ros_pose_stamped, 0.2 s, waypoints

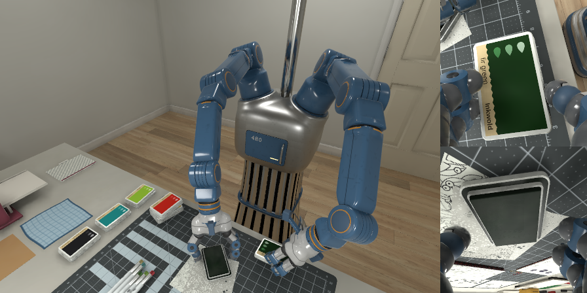R 673 65 43, 31 33 -89, -59 80 9, 75, tips 0 -50 116, 15 48 117, -15 48 117. L 591 224 59, 2 -57 -82, -98 15 -13, 55, tips 0 39 116, 15 -35 117, -15 -42 118. Camera 1020 294 638, -73 -44 -53, -52 85 0
right_pose: {position: {x: 0.6727, y: 0.0650, z: 0.0432}, orientation: {x: -0.294, y: 0.927, z: 0.113, w: 0.203}}
right_gripper: {position: 0.0754}
right_thumb: {thumb_x: 0.0000, thumb_y: -0.0498, thumb_z: 0.1158}
right_index: {index_x: 0.0150, index_y: 0.0479, index_z: 0.1172}
right_middle: {middle_x: -0.0149, middle_y: 0.0483, middle_z: 0.1174}
left_pose: {position: {x: 0.5915, y: 0.2242, z: 0.0587}, orientation: {x: 0.608, y: -0.737, z: 0.234, w: 0.181}}
left_gripper: {position: 0.0548}
left_thumb: {thumb_x: 0.0000, thumb_y: 0.0388, thumb_z: 0.1156}
left_index: {index_x: 0.0153, index_y: -0.0353, index_z: 0.1172}
left_middle: {middle_x: -0.0151, middle_y: -0.0419, middle_z: 0.1178}

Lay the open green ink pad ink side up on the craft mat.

right_pose: {position: {x: 0.6744, y: 0.0658, z: 0.0312}, orientation: {x: -0.293, y: 0.927, z: 0.112, w: 0.205}}
right_gripper: {position: 0.0759}
right_thumb: {thumb_x: 0.0000, thumb_y: -0.0503, thumb_z: 0.1158}
right_index: {index_x: 0.0150, index_y: 0.0482, index_z: 0.1172}
left_pose: {position: {x: 0.5914, y: 0.2245, z: 0.0591}, orientation: {x: 0.607, y: -0.738, z: 0.235, w: 0.178}}
left_gripper: {position: 0.0397}
left_thumb: {thumb_x: 0.0000, thumb_y: 0.0341, thumb_z: 0.1147}
left_index: {index_x: 0.0153, index_y: -0.0342, index_z: 0.1167}
left_middle: {middle_x: -0.0141, middle_y: -0.0343, middle_z: 0.1167}
